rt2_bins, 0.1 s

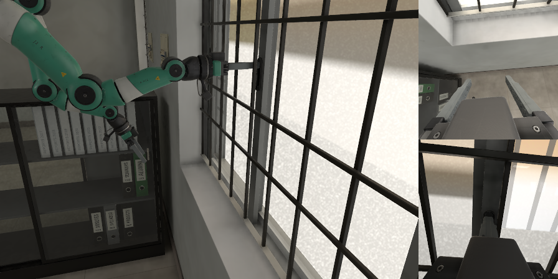R 654 -205 1414, 100 0 2, 0 -100 0, 0. L 330 199 984, 48 0 -88, 0 -100 0, 80. Base. Camera 273 -1033 1512, 26 90 -35, 96 -28 1

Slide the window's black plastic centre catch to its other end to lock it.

0 128 128 126 128 128 128 254 128 128 128 128 128 128 0 128 128 128
